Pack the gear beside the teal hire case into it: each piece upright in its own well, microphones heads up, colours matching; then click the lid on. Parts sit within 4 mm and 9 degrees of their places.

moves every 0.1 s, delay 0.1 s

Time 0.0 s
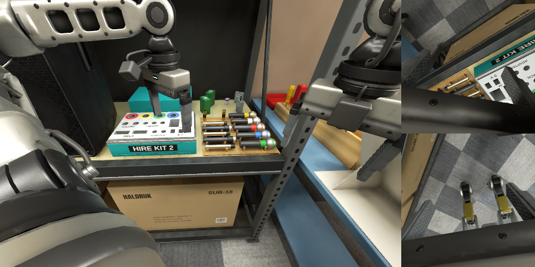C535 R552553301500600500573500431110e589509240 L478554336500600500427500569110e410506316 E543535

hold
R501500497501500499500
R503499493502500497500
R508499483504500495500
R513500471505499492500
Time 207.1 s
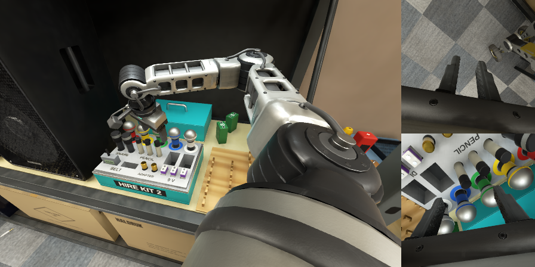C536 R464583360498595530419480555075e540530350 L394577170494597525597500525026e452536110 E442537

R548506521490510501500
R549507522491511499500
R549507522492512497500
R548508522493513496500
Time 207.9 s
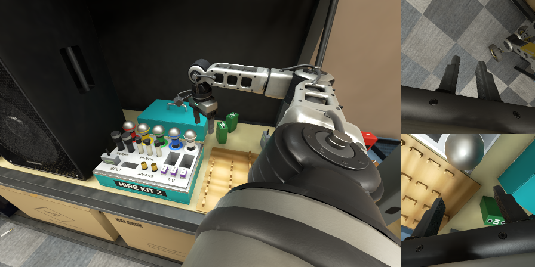C536 R504589378509599506443500582075e563536341 L394577170494597525597500525026e452536110 E442537

R547510521498517491500
R545509520499517491500
R543509517500516491500
R542509516500516491500
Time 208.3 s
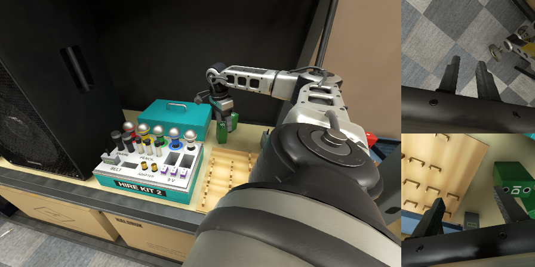C536 R528594388523597497469510595075e566537339 L394577170494597525597500525026e452536110 E442537

R542509515501516491500
R543509513503515491500e502504499 Le500500499
R548509513505513490500e505504496
R549507511506510489500
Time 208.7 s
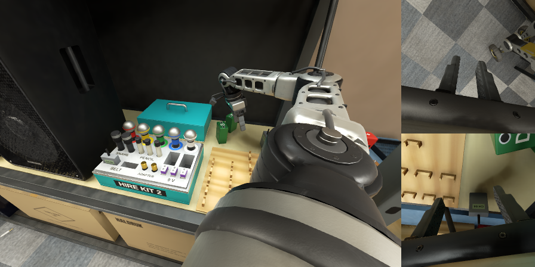C536 R547598395535593493494510599075e567537338 L394577170493597525597500525026e452535110 E442537

R548505506507508489500
R539503502506506491500
R526501500504503494500e508503493 Le500500499
R514500499502501496500e504504496
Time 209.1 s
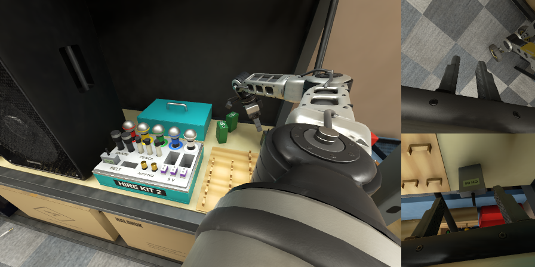C536 R566600397548588496506501600075e571537335 L394577170493597525597500525026e452535110 E442537

R505500499
hold
hold
hold
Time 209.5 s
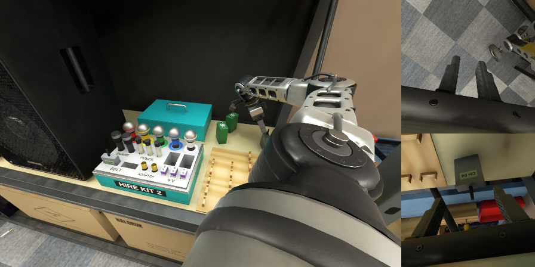C536 R569600397550587497507500600075e572539335 L394578170494597525597500525026e452535109 E442537

R505509501500501500500
R510518501
R514524501
R515527500
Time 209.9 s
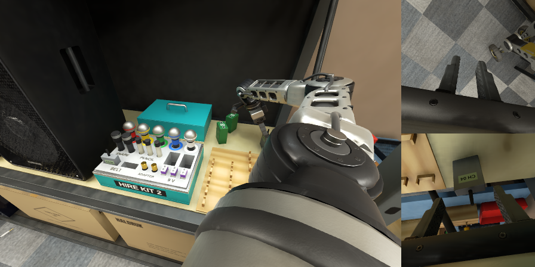C536 R572607397550587496508500600075e571539335 L394577170494597525597500525026e452535109 E442537

R515526499
R513523499
R509516500
R505509500
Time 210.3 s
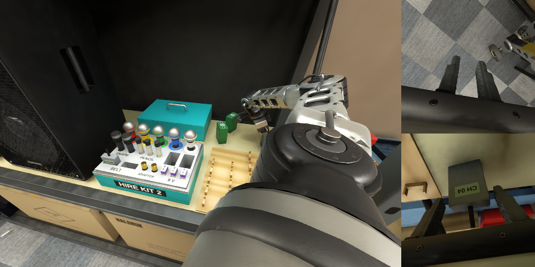C536 R578617396550586496508500600075e570538336 L394577170494597525597500525026e452535109 E442537

hold
R501501500
R500500500500500500460
R500500500500500500460
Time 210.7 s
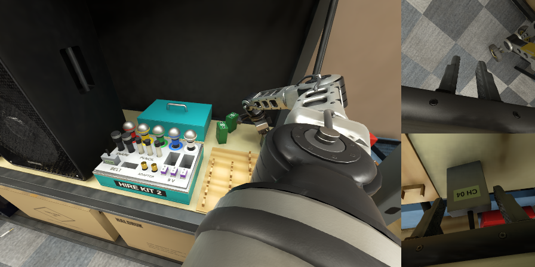C536 R579618396550587496508500600070e569538337 L394577170493597525597500525026e452535109 E442537

R500500500500500500460
R500500500500500500490
R500500500500500500490
R500500500500500500490
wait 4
R500497500
R498492500500500501500
R487483501499500504500
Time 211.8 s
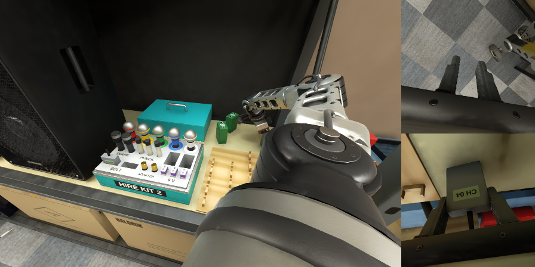C536 R579617396550587496508500600058e570538336 L394577170494597525597500525026e452535109 E442537

R475476500498500507500
R464471499498498510500
R457469499497496511500e501503498
R453470498498492511500
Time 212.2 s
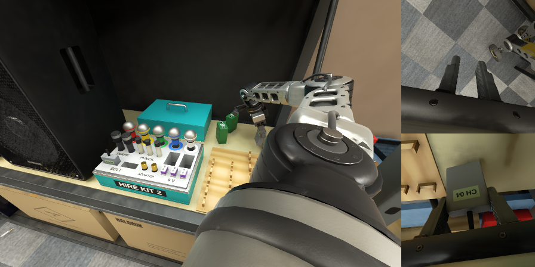C536 R566606396539592495505503600058e572539335 L394577170493597525597500525026e452535109 E442537

R452471497499488512500
R452471495500486512500
R452472494501486511500
R452474493502487510500
